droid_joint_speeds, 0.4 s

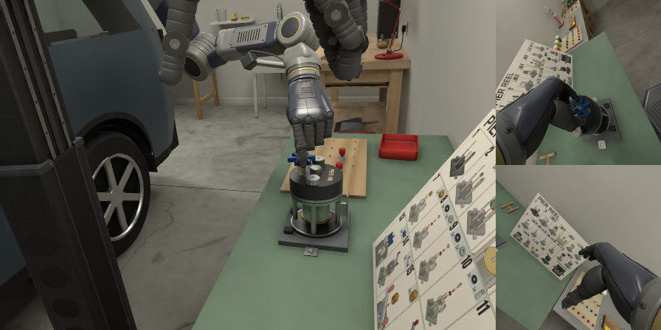R joints 93 49 -53 120 60 -100 1, 369 -393 1248, 0 0 -100, 100 0 0, 96, tips 15 -12 123, 21 106 124, 4 106 125, -13 107 122, -28 104 102. L joints 26 26 -62 84 54 -72 -54, 416 -19 1012, 0 -3 -100, -7 100 -3, 16, tips 15 -25 125, 15 -69 125, 7 -44 66, -10 -40 59, -22 -40 54. Torso joints 817. Base. Camera 389 -649 1288, -11 90 -42, 99 8 -8

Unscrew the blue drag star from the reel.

[0.00, 0.00, 0.00, 0.00, 0.00, 0.00, 0.00, 0.00, 0.000, 0.000, 0.000, 0.000, 0.000, 0.000, 0.000, 0.000, 0.000, 0.000, 0.000, 0.000, 0.000, 0.000, 0.000, 0.01, -0.01, 0.00, 0.00, 0.00, 0.01, -0.01, 0.80, 0.000, 0.003, 0.000, 0.000, 0.000, 0.000, 0.000, 0.000, 0.005, 0.000, 0.000, 0.002, 0.001, 0.000, 0.002, 0.000, 0.000, 0.000, 0.000]
